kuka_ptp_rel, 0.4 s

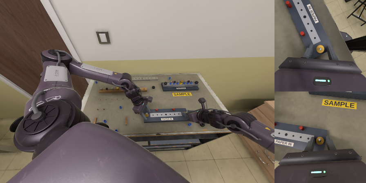R joints 84 42 -108 99 -32 -9 -92, 551 -53 52, 36 47 -81, 80 -60 0, 40. L joints 92 70 -118 123 -42 3 -124, 383 160 51, 7 -50 -86, -99 -14 0, 49. Torso joints 798. Base. Head 36 50. Camera 118 46 624, 52 38 -77, 59 -81 0

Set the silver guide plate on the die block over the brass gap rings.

R: PTP_REL {A1 1.12, A2 0.54, A3 0.63, A4 1.18, A5 -1.37, A6 0.09, A7 0.93}
R: GRIP(40.8)
L: PTP_REL {A1 1.43, A2 1.00, A3 1.03, A4 1.30, A5 -1.92, A6 0.69, A7 1.05}
L: GRIP(48.6)
